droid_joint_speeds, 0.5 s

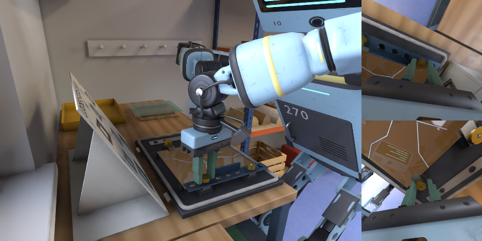R joints 135 43 -99 125 -83 84 -157, 415 -160 58, 0 1 -100, 85 -53 -1, 29. L joints 151 12 -125 86 121 -66 159, 555 68 63, 1 0 -100, 98 18 1, 29. Torso joints 310. Base. Camera 806 459 372, -40 -85 -35, -90 43 1

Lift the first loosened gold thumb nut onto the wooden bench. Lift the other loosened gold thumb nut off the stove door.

[0.04, -0.01, -0.05, -0.01, 0.02, -0.03, 1.09, 0.74, -0.11, 0.07, 0.16, 0.01, -0.17, -0.11, -0.99, 0.74, 0.001, 0.000, 0.000, 0.000]
